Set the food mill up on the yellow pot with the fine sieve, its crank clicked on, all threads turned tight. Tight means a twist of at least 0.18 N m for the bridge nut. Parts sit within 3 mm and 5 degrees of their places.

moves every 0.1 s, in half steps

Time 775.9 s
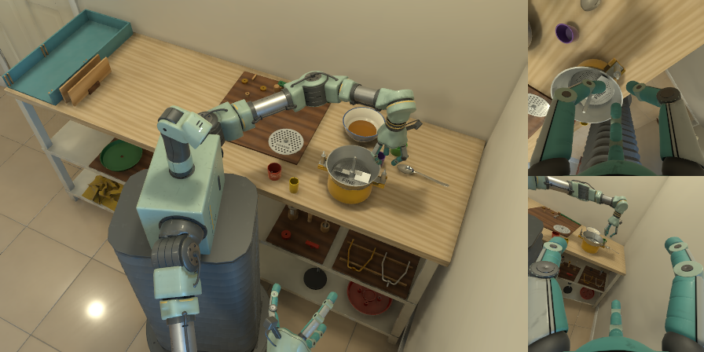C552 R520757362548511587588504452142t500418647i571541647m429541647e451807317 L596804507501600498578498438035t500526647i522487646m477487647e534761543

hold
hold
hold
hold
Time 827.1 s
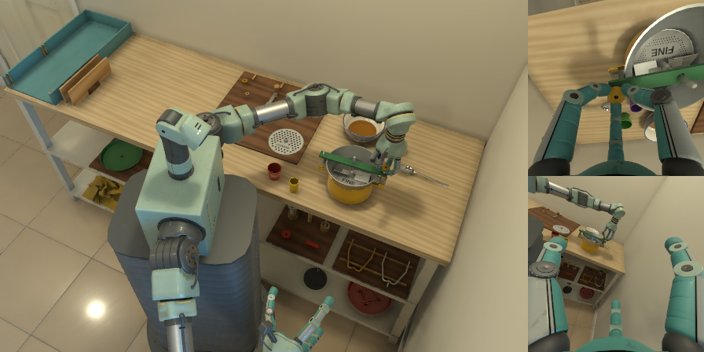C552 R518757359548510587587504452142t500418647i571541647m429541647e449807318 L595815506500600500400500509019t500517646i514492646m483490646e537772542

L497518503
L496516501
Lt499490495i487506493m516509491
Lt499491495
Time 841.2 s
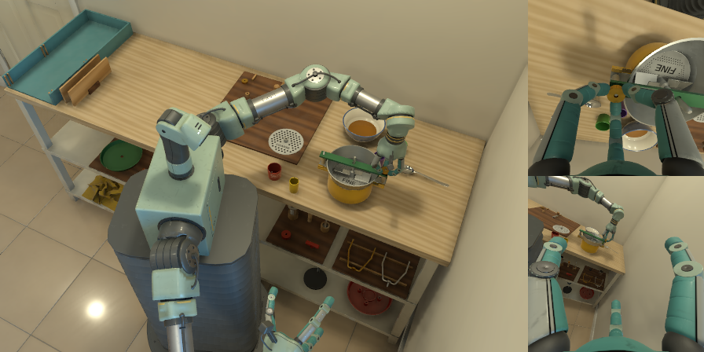C552 R519757359548510587587504452142t500418647i571541647m429541647e449807318 L596817507500600500403500475020t500518646i516491646m485490646e535754542

L496496501500514500500
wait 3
Lt500491496i488509494m512507494
Lt500497499i496503498m504502498
Lt500501500i501500500m499500500
L497498503t500502500i502499500m498499500
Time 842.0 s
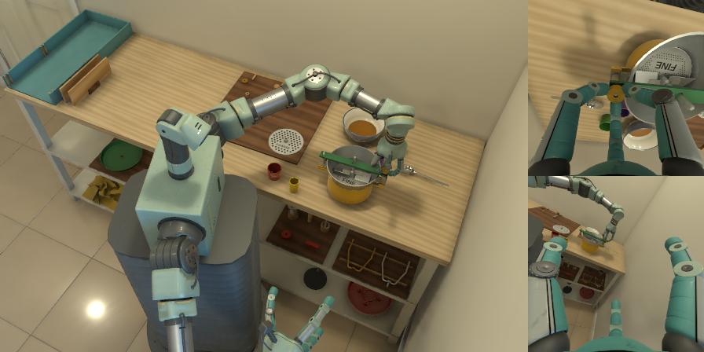C552 R518757359548510587587504452142t500418647i571541647m429541647e449807318 L596817507500600500403500478023t500520646i517490647m483490647e535754542

Lt500503500i503499500m498499500
Lt500504500i503498500m497498500
Lt500505500i505497500m495497500
Lt500504500i504498500
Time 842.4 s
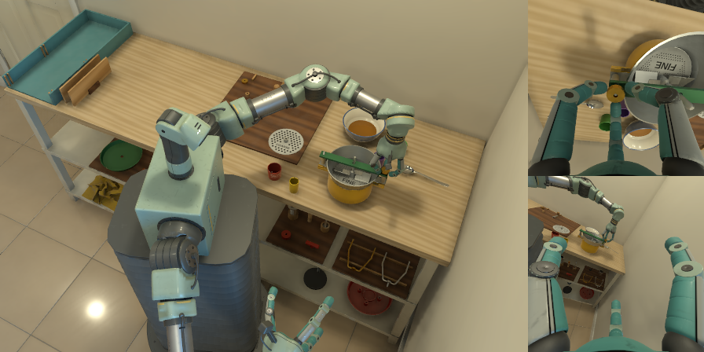C552 R518757359548510587587504452142t500418647i571541647m429541647e449807318 L596817507500600500403500478032t500524646i521488647m480488647e535754542

hold
hold
L496498501500492500500t500501500m499500500
L496498501500456500500
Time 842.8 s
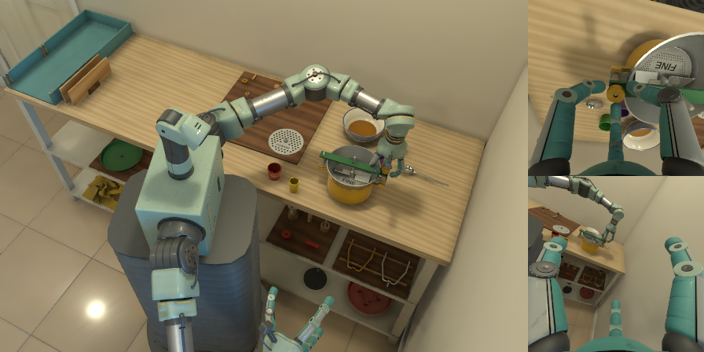C552 R518757359548510587587504452142t500418647i571541647m429541647e449807318 L596817507500600500403500476036t500526646i523487647m477486647e535754542

L496498501500414500500
L498498501500378500500
L499498503500360500500
L499498503499356498500
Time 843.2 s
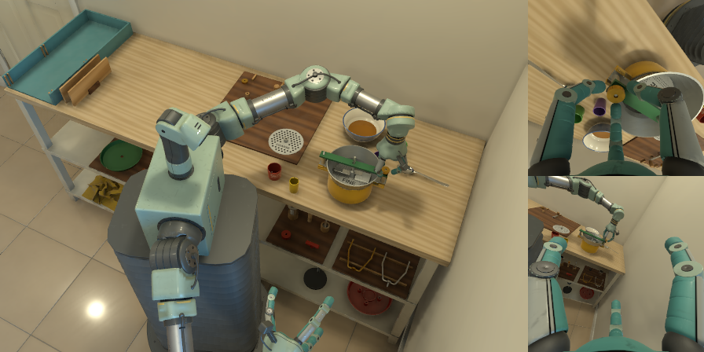C552 R518757359548510587587504452142t500418647i571541647m429541647e449807318 L596817507499600500435500424037t500527646i523487647m477487647e535755542

L497496503499354498500
L497496503500354500500
L496496501500354500500
L497498503500354500500
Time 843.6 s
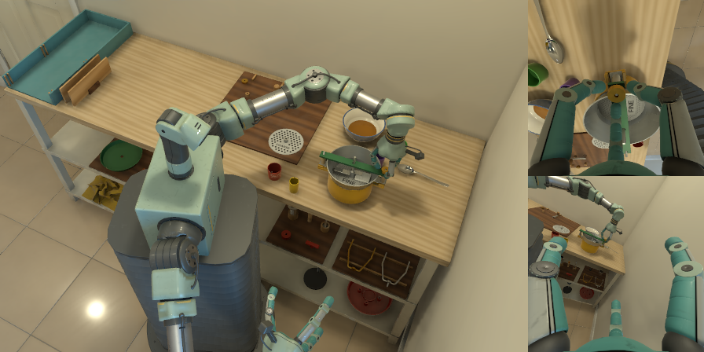C552 R518757359548510587587504452142t500418647i571541647m429541647e449807318 L596817507500600500508500400037t500527646i523487647m477487647e535756543

L496500501500354500500
L497498503500352500500e506522498
L497498503500352500500
L499498503500352500500
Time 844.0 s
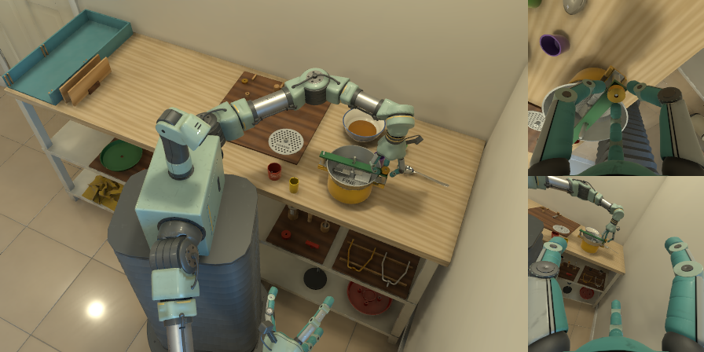C552 R518757359548510587587504452142t500418647i571541647m429541647e449807318 L596817507500600500577500436037t500527646i523487647m477487647e535759544

L497498503500354500500
L498498501500354500500
L496498501502354499500
L496498501502354499500
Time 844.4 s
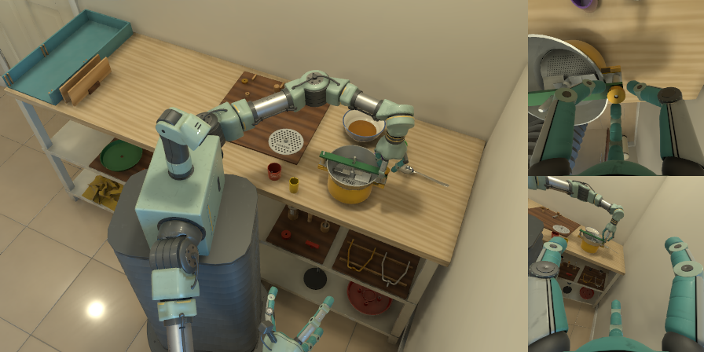C552 R518757359548510587587504452142t500418647i571541647m429541647e449807318 L596817507500600500600500509037t500527646i523487647m477487647e535761544

L496498501500354500500
L498498501500354500500
L498498501500352500500
L498498501500352500500
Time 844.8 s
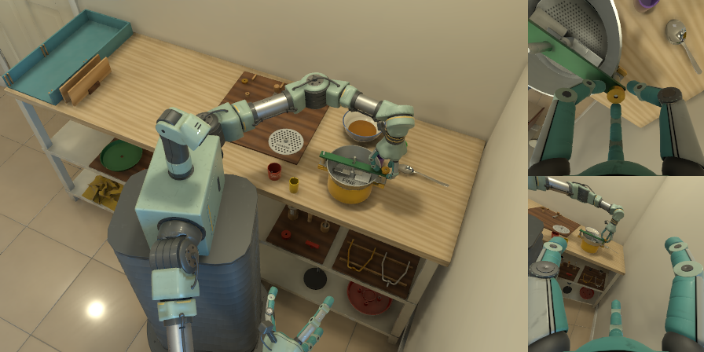C552 R518757359548510587587504452142t500418647i571541647m429541647e449807318 L596817507500600500563500577037t500527646i523487647m477487647e536763544

L496498501500354500500
L497498503500354500500
L497498503500354500500e505530492
L499498503500354500500
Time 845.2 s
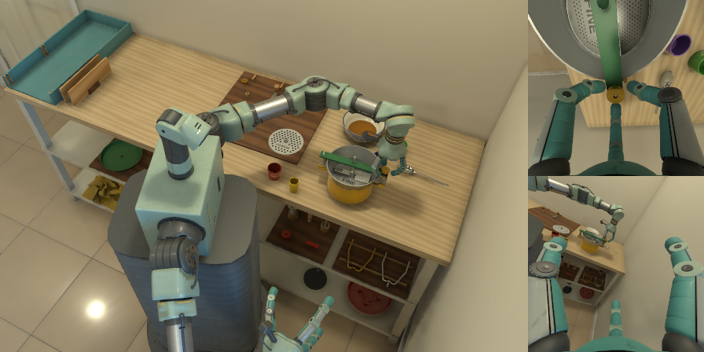C552 R518757359548510587587504452142t500418647i571541647m429541647e449807318 L596817507500600500490500599037t500527646i523487647m477487647e536766544

L498498501500354500500
L499498503500354500500
L497498503500354500500
L497498503500352500500
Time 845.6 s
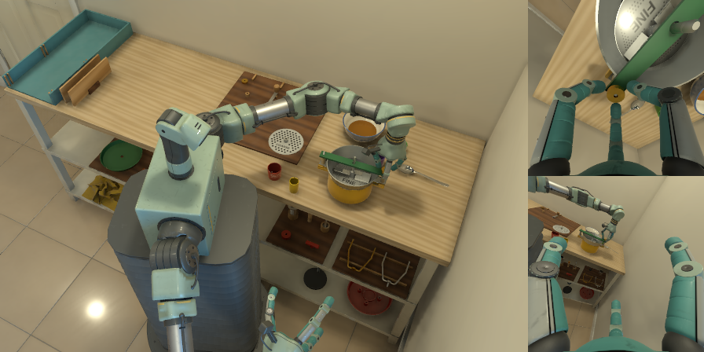C552 R519757359548510587587504452142t500418647i571541647m429541647e449807318 L596817507500600500422500563037t500527646i523487647m477487647e536770543

L497498503500360500500
L496498501500398500500
L497498503500440500500
hold
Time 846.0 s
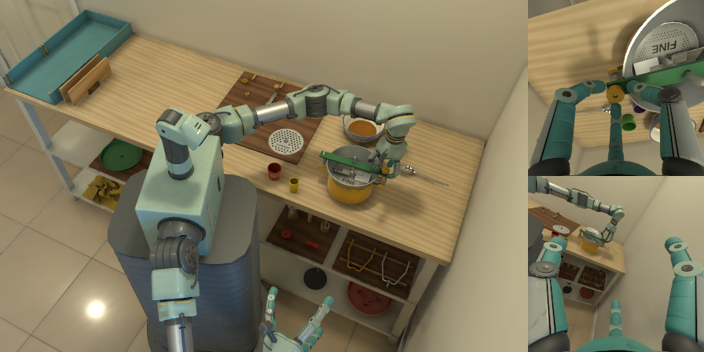C552 R518757359548510587587504452142t500418647i571541647m429541647e449807318 L596817507499600500401499514037t500527646i523487647m477487647e537773542

hold
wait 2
L498496501
L500496500
hold
